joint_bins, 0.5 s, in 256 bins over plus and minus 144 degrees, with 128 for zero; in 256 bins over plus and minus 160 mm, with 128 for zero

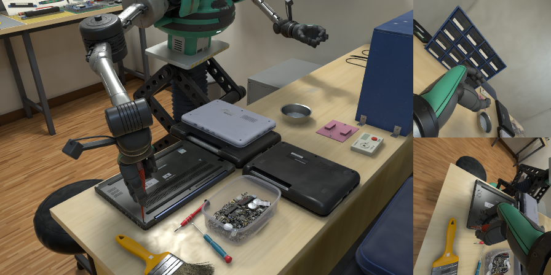R joints 31 79 -24 52 -91 106 -1, 318 -669 86, 27 -3 -96, -80 55 -24, 10, tips 16 32 124, 24 58 126, 6 57 125, -10 44 56, -22 42 50. L joints -66 59 31 137 41 22 95, 363 212 207, 37 -93 -2, -93 -36 -3, 42, tips 15 -18 124, 23 -75 126, 6 -75 125, -10 -40 66, -21 -39 60. Torso joints 229. Base. Camera 765 -1092 584, -47 72 -51, 84 54 -2

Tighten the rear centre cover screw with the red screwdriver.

125 134 124 139 122 124 96 2 128 128 128 128 128 128 128 128 128 128 128 128 128 128 128 128 128 128 128 128 128 128 112 128 128 128 128 128 128 128 128 128 128 128 128 128 128 128 128 128 128 128
